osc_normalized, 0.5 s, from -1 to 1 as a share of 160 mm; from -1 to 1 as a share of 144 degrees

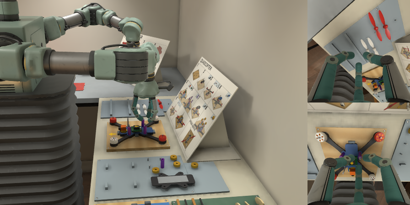R 477 -21 86, 1 0 -100, -48 -88 -1, 24, tips 0 -20 146, 17 10 147, -17 10 146. L 448 304 130, 0 0 -100, 100 -5 0, 25, tips 0 21 147, 18 -10 147, -18 -10 146. Base. Camera 364 -1097 572, 12 92 -37, 99 -12 2

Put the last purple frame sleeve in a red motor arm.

[0.117, -0.819, -0.090, -0.002, 0.001, 0.000, 0.66, 0.000, 0.000, 0.000, 0.000, 0.000, 0.000, 0.000, 0.000, 0.000, 0.000, -0.004, 0.001, 0.000, 0.000, 0.000, 0.64, 0.000, 0.000, 0.000, 0.000, 0.000, 0.000, 0.000, 0.000, 0.000, 0.000, 0.000, 0.000]
